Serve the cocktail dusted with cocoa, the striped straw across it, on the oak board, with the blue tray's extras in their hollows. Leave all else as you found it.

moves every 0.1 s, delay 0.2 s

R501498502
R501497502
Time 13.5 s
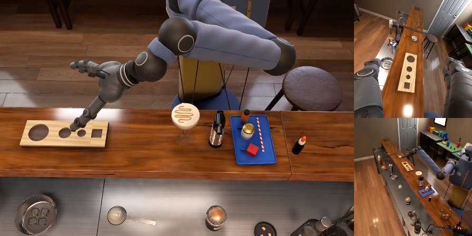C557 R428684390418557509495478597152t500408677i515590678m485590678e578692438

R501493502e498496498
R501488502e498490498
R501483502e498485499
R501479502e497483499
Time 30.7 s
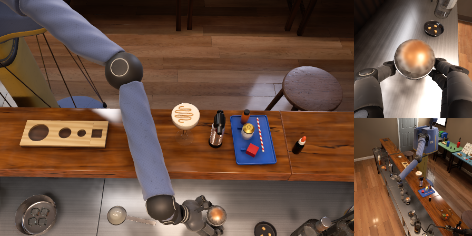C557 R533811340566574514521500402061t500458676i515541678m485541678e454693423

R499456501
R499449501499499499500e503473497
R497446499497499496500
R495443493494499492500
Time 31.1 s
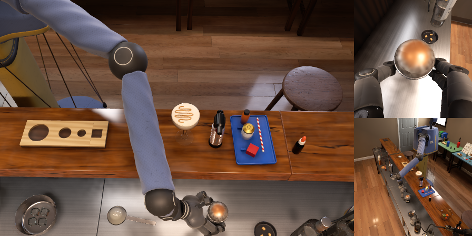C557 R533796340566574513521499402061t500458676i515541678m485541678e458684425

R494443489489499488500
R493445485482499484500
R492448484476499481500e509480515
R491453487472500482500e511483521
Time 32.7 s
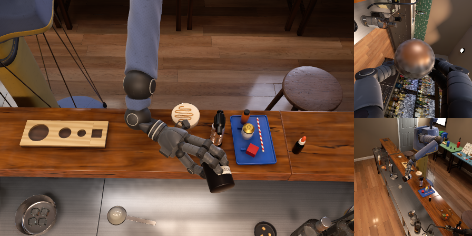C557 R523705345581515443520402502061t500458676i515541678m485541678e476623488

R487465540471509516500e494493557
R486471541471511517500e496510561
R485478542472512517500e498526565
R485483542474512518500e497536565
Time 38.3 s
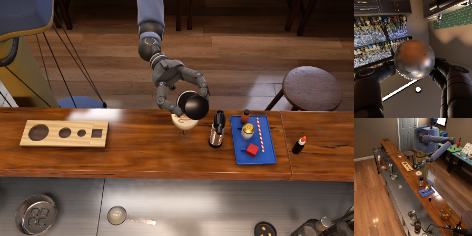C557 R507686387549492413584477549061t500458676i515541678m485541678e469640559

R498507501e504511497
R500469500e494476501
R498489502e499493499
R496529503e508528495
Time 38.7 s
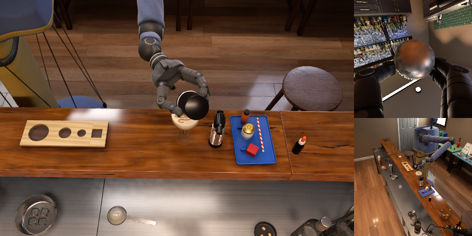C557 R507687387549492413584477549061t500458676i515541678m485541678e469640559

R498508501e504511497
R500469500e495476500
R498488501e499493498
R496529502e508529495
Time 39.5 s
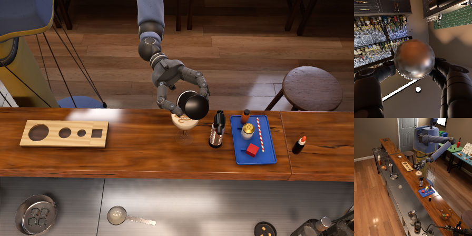C557 R507686387549492413584477549061t500458676i515541678m485541678e468640559

R498508501e504511497
R500469500e495475501
R498489501e500491499
R496530503e508529495
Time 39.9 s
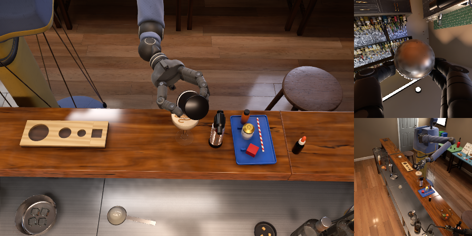C557 R507686387549492413584477549061t500458676i515541678m485541678e469640559

R498508501e504510497
R500468500e494476501
R498489501e499493499
R496529502e508530495
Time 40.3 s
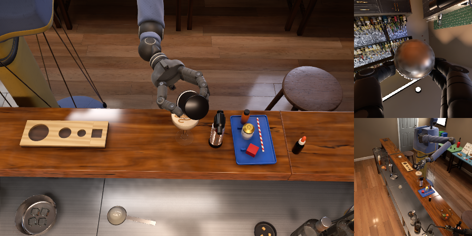C557 R507686387549492413584477549061t500458676i515541678m485541678e469640559

R498508501e504512497
R500469500e495475500
R498489502e500490498
R496529502e509527495
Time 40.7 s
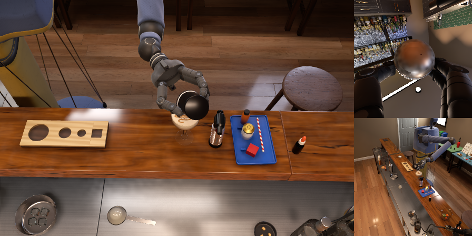C557 R507686387549492413584477549061t500458676i515541678m485541678e468640559

R498508501e504511497
R500469500e494476501
R498489501e499493499
R496528502e508529495
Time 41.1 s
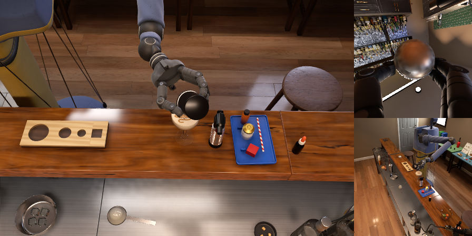C557 R507686387549492413584477549061t500458676i515541678m485541678e469640559

R498508501e504512497
R500469500e495475501
R498489502e499493498
R496529503e508528495
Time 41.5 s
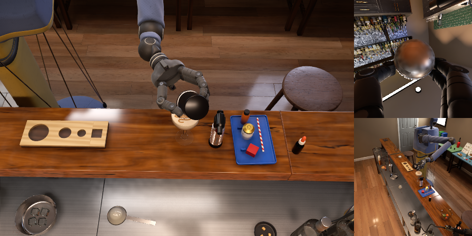C557 R507686387549492413584477549061t500458676i515541678m485541678e469640559

R498509501e504512497
R500468500e495475500
R498489501e500491498
R496528502e508528495
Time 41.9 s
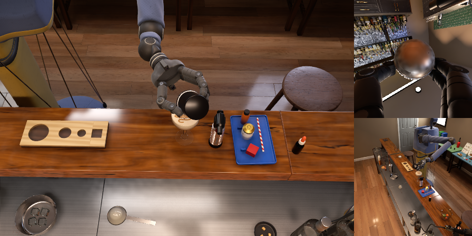C557 R507687387549492413584477549061t500458676i515541678m485541678e468640559

R498509501e504512497
R500469500e495476501
R498489501e500491498
R496534502e509533494
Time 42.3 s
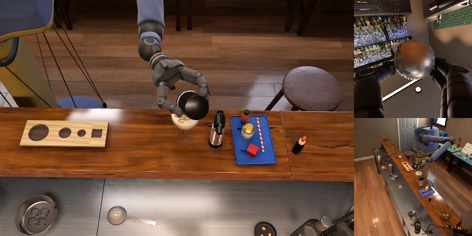C557 R507686387549492413584477549061t500458676i515541678m485541678e469640559

R498537501e510537494
R500515500e505516496
Re502502498
hold
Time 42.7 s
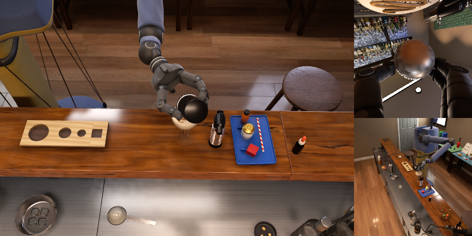C557 R507694387549492413584477549061t500458676i515541678m485541678e470644558

hold
hold
hold
hold
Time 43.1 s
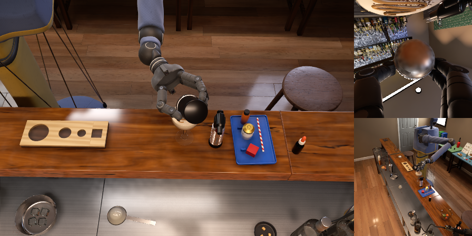C557 R506694388549492413584477549061t500458676i515541678m485541678e470644558

hold
hold
hold
hold
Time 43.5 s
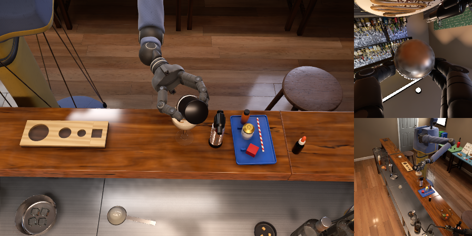C557 R507695387549492413584477549061t500458676i515541678m485541678e470644558

hold
hold
hold
hold
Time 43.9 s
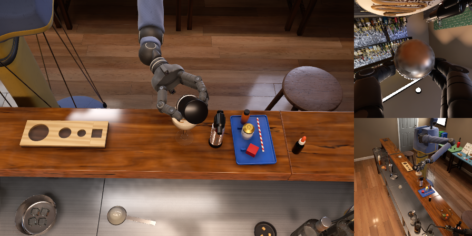C557 R507694387549492413584477549061t500458676i515541678m485541678e470644558

hold
hold
hold
R499489501
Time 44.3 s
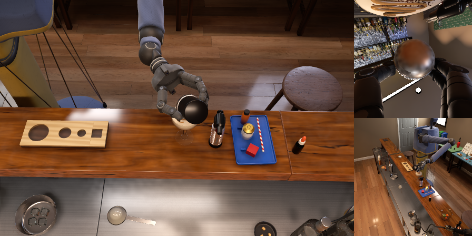C557 R507695387549492413584477549061t500458676i515541678m485541678e470644558

R500481500501500499500
R502478495504498497500e499478491
R505480488507496493500e503474481
R510487476512494488500e508472465
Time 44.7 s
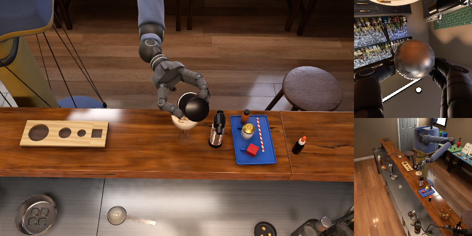C557 R507690387549493413583475549061t500458676i515541678m485541678e469642558

R517497466517491484500e513471451
R520507460521489482500e515484445
R521513458524489481500e514494443
R521519459525489481500e513490438
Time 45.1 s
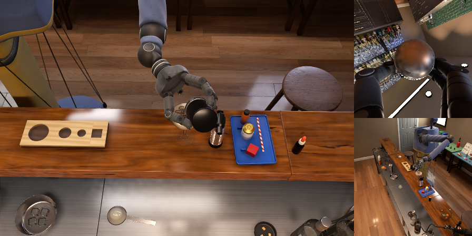C557 R514687375557499418571450550061t500458676i515541678m485541678e471629545

R520523461526490482500e509483428
R518529462528490483500e506486425
R517536464529491484500e505499427
R517542466529491486500e505514431
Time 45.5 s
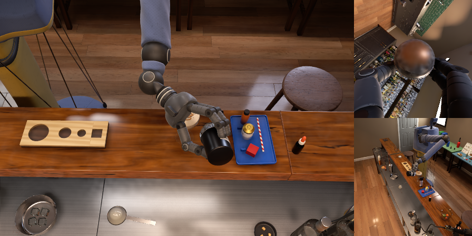C557 R524698357569509429545417534061t500458676i515541678m485541678e476624519

R516548470530492487500e506529435
R514553474530492489500e506542439
R512555477530493491500e505551442
R509557480531494493500e502556444
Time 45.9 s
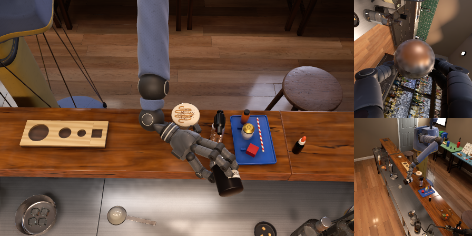C557 R532718343580519443522402498061t500458676i515541678m485541678e477625489

R507558483532494494500e497558443
R505555487533494497500e493557441
R503552490534495500500e488552441
R500545495534496503500e485545444
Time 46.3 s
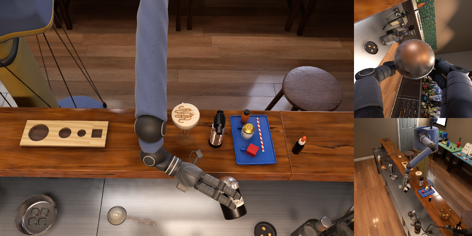C557 R537743334587531461512411456061t500458676i515541678m485541678e477644467

R497538500534497506500e481536446
R495531505533498509500e480527449
R494527508531498512500e477523451
R492525511529500515500e479519458
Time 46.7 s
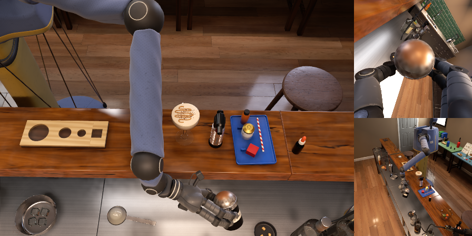C557 R538763332586548484517443420061t500458676i515541678m485541678e471660446

R491526513527501518500
R492531513521502517500
R492537511515502514500
R494543508509502509500
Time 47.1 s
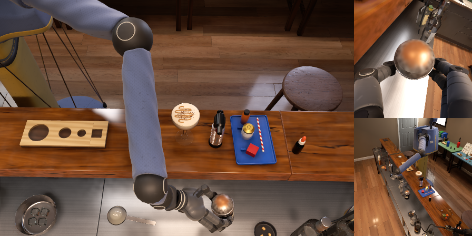C557 R535775337574567507523485404061t500458676i515541678m485541678e463666431

R496546505505501505500e483538480
R497545503502501503500e483538481
R497539502
R497528502500500500500
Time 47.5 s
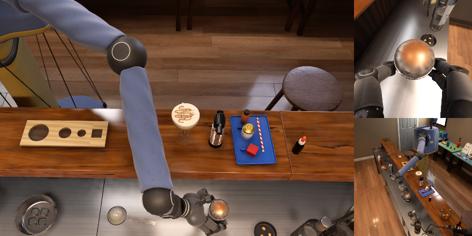C557 R534796340566574514521500402061t500458676i515541678m485541678e458678424

R497518502
R498507502
R498500502
hold
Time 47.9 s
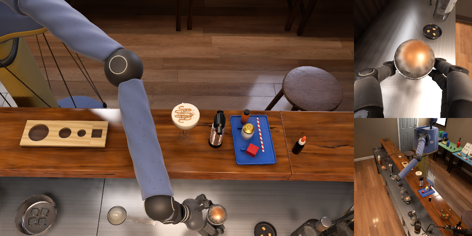C557 R534808340565574514521500402061t500458676i515541678m485541678e455688422

hold
hold
hold
R498499501
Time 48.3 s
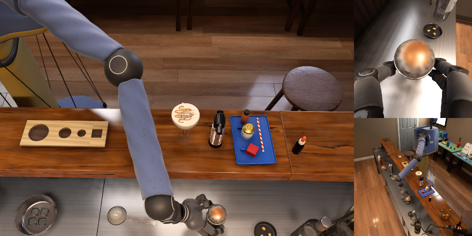C557 R534808340565574514521500402061t500458676i515541678m485541678e455689422

R498501501
R499502502
R499502502
R498502502e493517496
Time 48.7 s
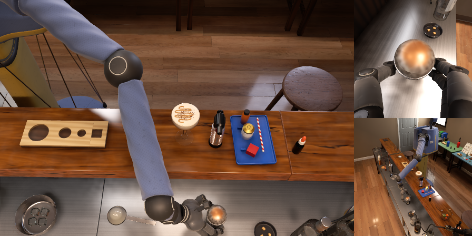C557 R533809340565574514521500402061t500458676i515541678m485541678e454689422

R498502501e493519497
R498502502
R498502501
R498502501
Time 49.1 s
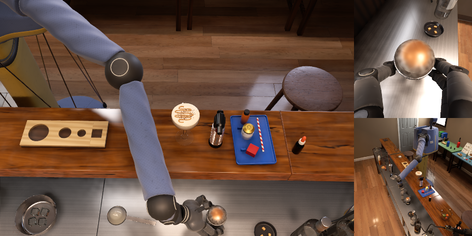C557 R534811340565574514521500402061t500458676i515541678m485541678e454693423

R498497501
hold
hold
R498497502
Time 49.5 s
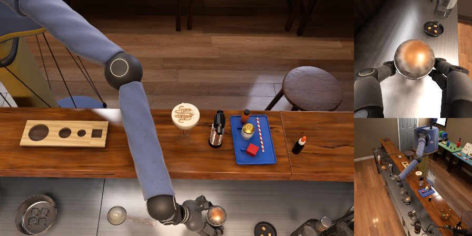C557 R534811340566574514521500402061t500458676i515541678m485541678e454694423

hold
hold
Ri500484497m500484497
Rt500510498i500492499m500492499
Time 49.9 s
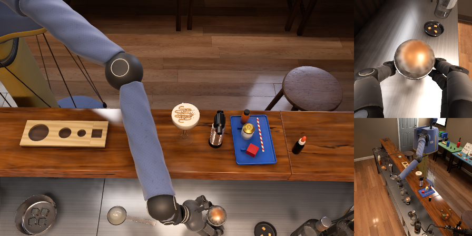C557 R534811340565574514521500402061t500458676i515541678m485541678e454693423

R498498501t500499500i500500501m500501500
Rt500498500i500502500m500502500
Rt500498500i500503500m500503500
Rt500497500i500504500m500504500
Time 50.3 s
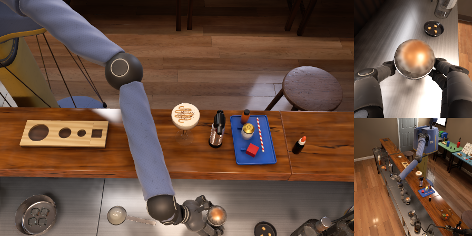C557 R534811340565574514521500402064t500456676i515542679m485542678e454693423

Rt500492500i500508500m500508500
Rt500489500i500510500m500511500
Rt500492500
Ri500505499
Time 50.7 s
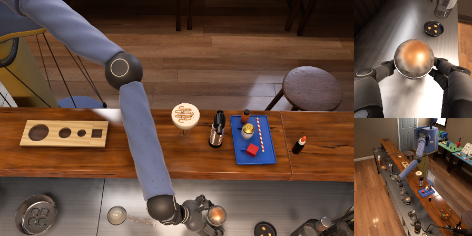C557 R534811340565574514521500402075t500450677i515548679m485548678e454693423

hold
hold
hold
R498496502
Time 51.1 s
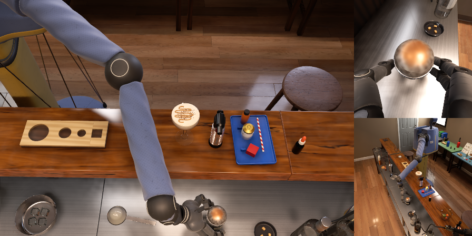C557 R534811340565574514521500402087t500445677i515554678m485554678e454693423

R498490502
R499482501
R499474501
R499468502t500504500i500496500m500496500
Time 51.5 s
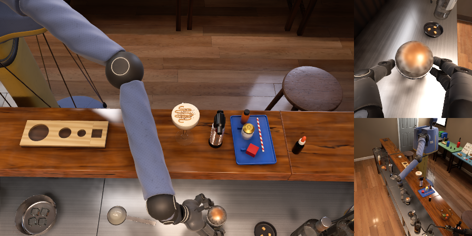C557 R533809340565574514521500402088t500444677i515555678m485554678e455692423

R499467502t500512500i500488500m500488500
R499467500500501499500t500512500i500488500
R500463498500502498500t500512500i500488500m500488500e501480497
R500458497501504497500t500501500i500499500m500499500
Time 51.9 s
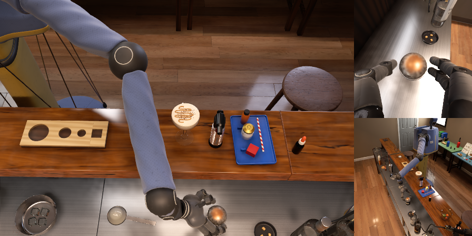C557 R534796340566574514521500402074t500451677i515548678m485548678e458685426

R501452494501507495500t500506499i500496500m500495499
R503448490501511493500t500503500i500497500m500496500
R505444486501514490500t500505500i500495500m500495500e504464505
R505443483500516489500i500495500m500496500e503460508
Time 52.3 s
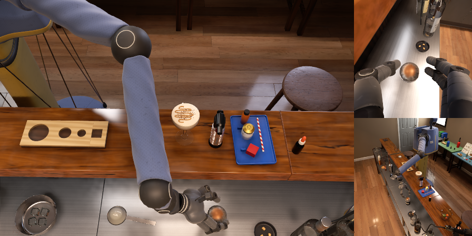C557 R535778337571570508512500401060t500459676i515541678m485541678e462672429

R504442481499517490500t500506499i500496499m500496499e504459508
R503442480499516492500t500513497i500490498m500490498e502461510
R502440479499515493500t500503500i500498500m500498500e500462509
R502441479499514495500t500496501i500501501m500502501e499465509
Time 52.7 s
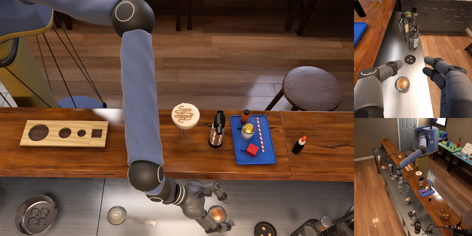C557 R537750327581558488486500401045t500467675i515534677m485534677e465647436

R504442477499514496500e498467512
R507444478498515497500e499469513
R506453480498514497500m500501500e498475511
R506460484498512498500e499483508
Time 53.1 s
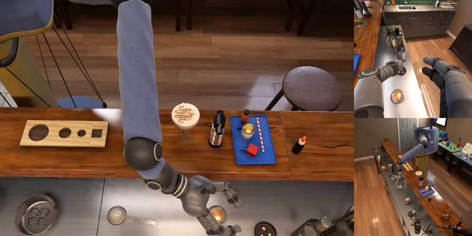C557 R539729318580553473468500405048t500464676i515535678m485535678e465634441

R504471488498510498500e500490506
R503481493499507499500
R501491498
R499496500
